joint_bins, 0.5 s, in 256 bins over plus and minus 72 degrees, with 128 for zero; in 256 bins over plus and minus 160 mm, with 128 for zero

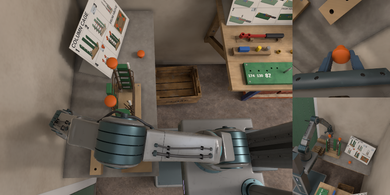R joints 0 51 -16 93 19 29 6, 638 -125 138, 15 -8 -98, 52 86 1, 42. Torso joints 606. Base. Camera 330 33 1028, -2 -31 -95, -100 3 2

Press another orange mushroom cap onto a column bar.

124 101 121 140 120 143 129 75 128 128 128 128
